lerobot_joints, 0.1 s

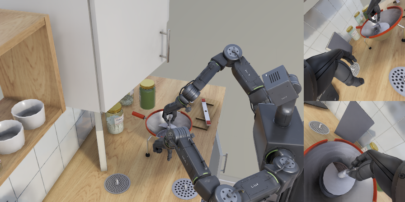R joints -41 135 37 118 74 -48 75, 529 -212 178, 1 -1 -100, 100 0 1, 5, tips 12 30 105, 20 46 105, 5 48 106, -9 36 47, -18 35 43. L joints 97 45 -79 104 89 -68 16, 533 98 242, 1 0 -100, -71 71 0, 50, tips 13 -8 105, 20 -70 105, 5 -71 105, -9 -34 56, -18 -33 50. Torso joints 866. Base. Camera 458 1158 1268, 10 -81 -58, -99 -12 0
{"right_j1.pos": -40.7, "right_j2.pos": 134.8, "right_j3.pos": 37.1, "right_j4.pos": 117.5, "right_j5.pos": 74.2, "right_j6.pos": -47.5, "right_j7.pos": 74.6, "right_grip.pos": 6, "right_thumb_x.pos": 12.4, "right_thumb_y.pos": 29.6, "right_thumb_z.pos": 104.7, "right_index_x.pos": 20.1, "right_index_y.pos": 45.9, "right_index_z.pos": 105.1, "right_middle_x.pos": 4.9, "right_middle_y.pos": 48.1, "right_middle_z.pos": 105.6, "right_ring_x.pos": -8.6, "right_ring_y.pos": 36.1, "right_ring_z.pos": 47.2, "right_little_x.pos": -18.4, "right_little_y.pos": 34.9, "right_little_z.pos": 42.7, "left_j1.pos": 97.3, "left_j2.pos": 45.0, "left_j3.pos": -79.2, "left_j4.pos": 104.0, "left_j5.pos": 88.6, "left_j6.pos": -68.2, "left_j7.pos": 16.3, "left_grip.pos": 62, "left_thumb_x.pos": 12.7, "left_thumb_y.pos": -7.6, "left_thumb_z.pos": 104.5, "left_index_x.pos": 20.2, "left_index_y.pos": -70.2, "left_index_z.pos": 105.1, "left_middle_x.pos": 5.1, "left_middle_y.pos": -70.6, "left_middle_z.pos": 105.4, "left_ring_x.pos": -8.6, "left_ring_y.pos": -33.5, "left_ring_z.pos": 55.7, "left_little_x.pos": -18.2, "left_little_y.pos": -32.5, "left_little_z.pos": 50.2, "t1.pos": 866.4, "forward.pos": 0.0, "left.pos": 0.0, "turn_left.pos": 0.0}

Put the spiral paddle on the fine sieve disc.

{"right_j1.pos": -42.8, "right_j2.pos": 135.1, "right_j3.pos": 36.6, "right_j4.pos": 117.9, "right_j5.pos": 70.8, "right_j6.pos": -46.6, "right_j7.pos": 77.4, "right_grip.pos": 0, "right_thumb_x.pos": 12.6, "right_thumb_y.pos": 38.4, "right_thumb_z.pos": 102.0, "right_index_x.pos": 19.3, "right_index_y.pos": 42.9, "right_index_z.pos": 104.1, "right_middle_x.pos": 4.8, "right_middle_y.pos": 42.8, "right_middle_z.pos": 103.3, "right_ring_x.pos": -8.7, "right_ring_y.pos": 36.2, "right_ring_z.pos": 47.0, "right_little_x.pos": -17.7, "right_little_y.pos": 34.9, "right_little_z.pos": 43.2, "left_j1.pos": 97.3, "left_j2.pos": 45.0, "left_j3.pos": -79.2, "left_j4.pos": 104.0, "left_j5.pos": 88.6, "left_j6.pos": -68.2, "left_j7.pos": 16.3, "left_grip.pos": 62, "left_thumb_x.pos": 12.8, "left_thumb_y.pos": -7.3, "left_thumb_z.pos": 104.5, "left_index_x.pos": 20.1, "left_index_y.pos": -70.3, "left_index_z.pos": 104.9, "left_middle_x.pos": 5.1, "left_middle_y.pos": -70.7, "left_middle_z.pos": 105.3, "left_ring_x.pos": -8.7, "left_ring_y.pos": -33.6, "left_ring_z.pos": 55.6, "left_little_x.pos": -17.8, "left_little_y.pos": -33.0, "left_little_z.pos": 49.8, "t1.pos": 866.5, "forward.pos": 0.1, "left.pos": 0.1, "turn_left.pos": 0.0}
